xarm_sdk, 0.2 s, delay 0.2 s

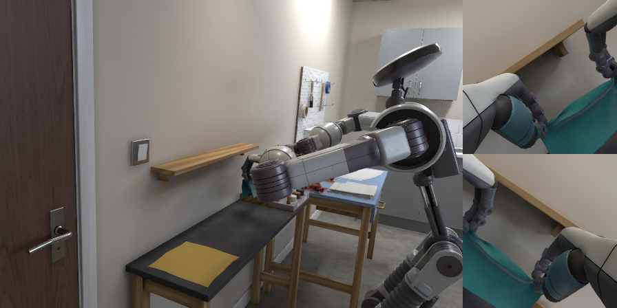R 702 -189 1004, 45 8 -89, 88 15 46, 0, tips 21 50 152, 31 65 154, 6 64 154. L 706 1 1004, 45 -9 -89, -88 16 -46, 0, tips 23 -51 151, 30 -63 151, 6 -59 154. Base. Camera 51 1520 1437, 44 -88 -19, -89 -46 6
right.set_servo_cartesian([702.5, -189.3, 1004.1, 152.9, -0.2, 99.7])
right.set_gripper_position(0)
right.move_thumb(20.6, 49.6, 151.9)
right.move_index(30.9, 64.7, 154.0)
right.move_middle(5.9, 64.0, 153.7)
left.set_servo_cartesian([706.2, 0.8, 1003.9, -152.9, -0.3, -100.3])
left.set_gripper_position(0)
left.move_thumb(22.6, -50.6, 151.2)
left.move_index(29.7, -63.4, 151.1)
left.move_middle(6.0, -59.0, 153.5)
base.move(0.0, 0.0, 0.0)

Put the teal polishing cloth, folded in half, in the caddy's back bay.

right.set_servo_cartesian([705.4, -244.1, 1004.6, 151.8, 0.1, 99.7])
right.move_thumb(24.7, 75.1, 140.9)
right.move_index(29.0, 47.9, 146.4)
right.move_middle(6.6, 56.1, 149.6)
left.set_servo_cartesian([709.6, -53.5, 1003.5, -151.8, -0.3, -100.3])
left.move_thumb(25.1, -71.6, 142.4)
left.move_index(29.2, -53.7, 146.8)
left.move_middle(6.8, -50.5, 148.8)
base.move(-0.1, -0.2, 0.0)
